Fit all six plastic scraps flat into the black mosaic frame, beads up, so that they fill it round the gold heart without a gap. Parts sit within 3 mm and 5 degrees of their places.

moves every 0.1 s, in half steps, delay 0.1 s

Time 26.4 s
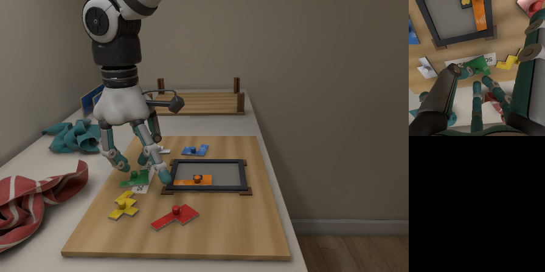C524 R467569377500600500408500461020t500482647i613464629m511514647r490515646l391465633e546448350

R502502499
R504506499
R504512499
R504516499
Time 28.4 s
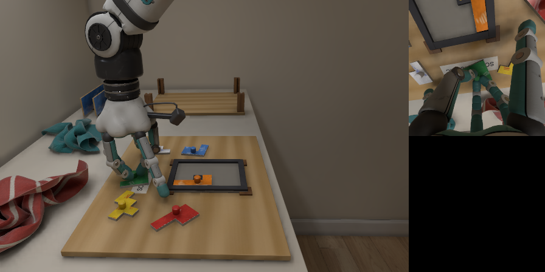C524 R468575377500600500408500461008t500489646i601468640m507510647r493510646l400467640e545451350

hold
R502492499t500510495m494492495l503501502
R504482501500498500500r505493495
R513468502500490500500t500510494l503501502
R524458504500478500500
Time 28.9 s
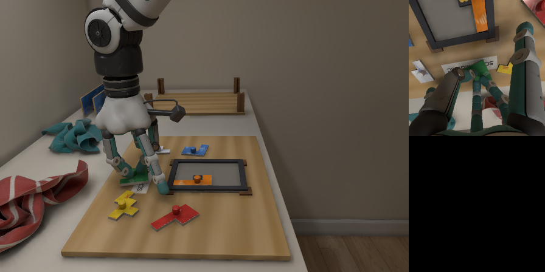C524 R469571377500600500409500458008t500489646i600468640m507510647r493510646l402468641e546448350

R540466507500460500500
R557482511500442500500
R575494514500424500500t500510494m494491494r506492495
R585496515500414500500t500511494
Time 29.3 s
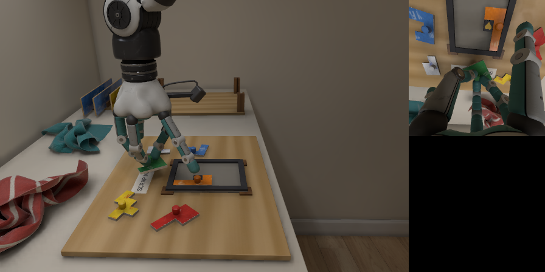C524 R480567379500600500434500425008t500489646i600468640m507510647r493510646l403468642e552437351

R589498514500408500500
R587498514500410500500m494490494
R577500513500420500500
R562502511499436498500
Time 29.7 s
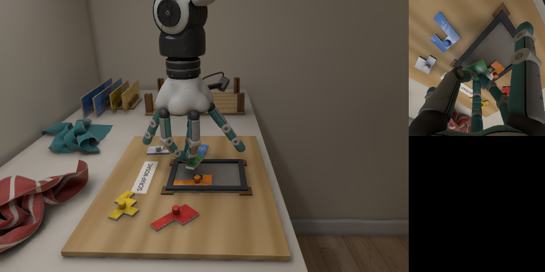C524 R498567382499600500492500400008t500489646i600468640m507510647r493510646l403468642e559428353

R542508507499456498500
R526514505500474500500
R513516502502488499500
R506514500502496499500
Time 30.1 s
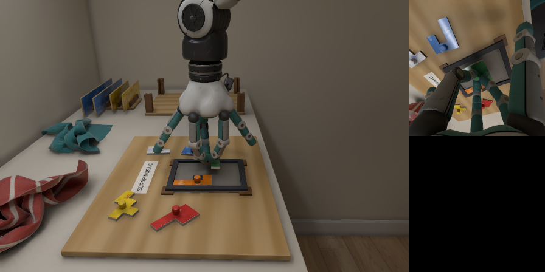C524 R504570383500600500515500401008t500489646i600468640m507509647r493510646l403468642e561427355

R502510499
hold
R500500500
hold
hold
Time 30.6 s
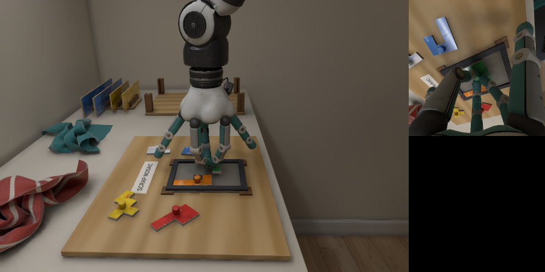C524 R504571383500600500515500401008t500489646i600468640m507509647r493510646l403468642e560428355

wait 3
R502500499
R502502499
R502504499
R502504499
R502506501
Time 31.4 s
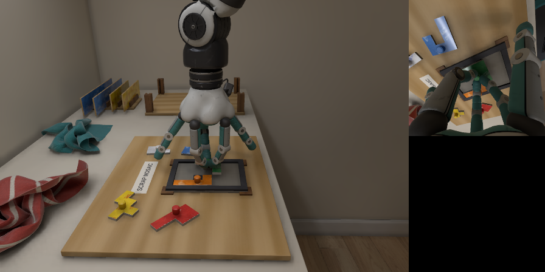C524 R504572383500600500515500401008t500489646i600468640m507509647r493510646l403468642e559429355

R502506501
R502504501
R502502501
hold
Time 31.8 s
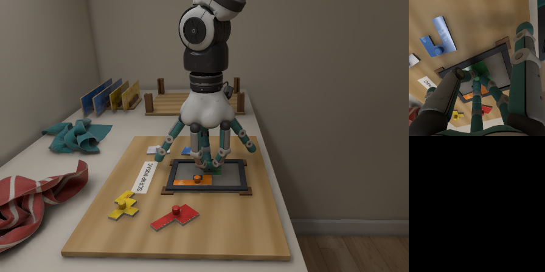C524 R504573383500600500515500401007t500489646i600468640m507509647r493510646l403468642e559429355

hold
Rm493491493r506492494
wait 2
R500498500500502500500t500505497m497495497r503496497
R500496500t500499500m500500501r500500501
Rr500501500
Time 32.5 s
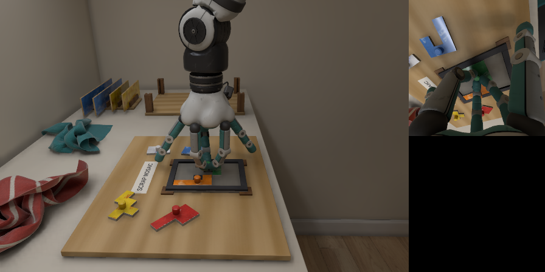C524 R504573383500600500514500401009t500488647i600468640m508510647r492510646l403468642e559430355

Rt500499500m500501500r500501500
Rm501501499r499501499
Rt500499499
Rt500496499m503504499r497503499
